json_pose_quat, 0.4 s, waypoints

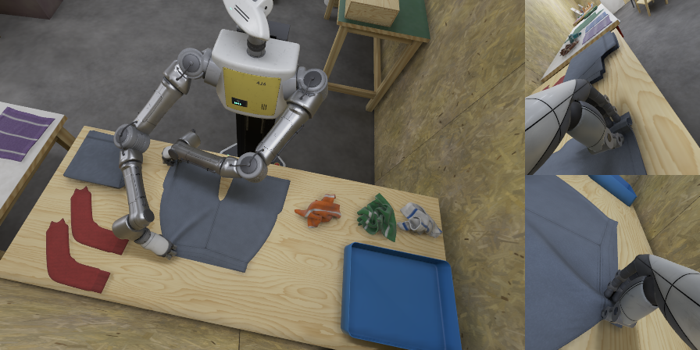R 720 -230 18, 0 0 -100, 34 94 0, 17, tips 16 33 135, 26 65 136, 7 66 135, -11 64 131. L 304 -342 17, 0 0 -100, -17 99 0, 18, tips 15 -31 135, 25 -65 135, 7 -64 136, -11 -64 131. Base. Camera 823 118 1150, -43 -1 -90, -18 98 8
{"right": {"position": [0.720, -0.230, 0.018], "rotation": [0.001, 0.175, 0.985, 0.002], "gripper": 0.017, "thumb": [0.016, 0.033, 0.135], "index": [0.026, 0.065, 0.136], "middle": [0.007, 0.066, 0.135], "ring": [-0.011, 0.064, 0.131]}, "left": {"position": [0.304, -0.342, 0.017], "rotation": [0.002, -0.086, 0.996, -0.001], "gripper": 0.018, "thumb": [0.015, -0.031, 0.135], "index": [0.025, -0.065, 0.135], "middle": [0.007, -0.064, 0.136], "ring": [-0.011, -0.064, 0.131]}, "base": [0.000, 0.000, 0.000]}

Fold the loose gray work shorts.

{"right": {"position": [0.720, -0.231, 0.015], "rotation": [0.001, 0.174, 0.985, 0.000], "gripper": 0.000, "thumb": [0.017, 0.043, 0.134], "index": [0.025, 0.055, 0.135], "middle": [0.007, 0.059, 0.135], "ring": [-0.011, 0.056, 0.132]}, "left": {"position": [0.305, -0.342, 0.015], "rotation": [0.001, -0.086, 0.996, -0.002], "gripper": 0.000, "thumb": [0.016, -0.040, 0.135], "index": [0.025, -0.057, 0.136], "middle": [0.007, -0.055, 0.135], "ring": [-0.011, -0.056, 0.131]}}
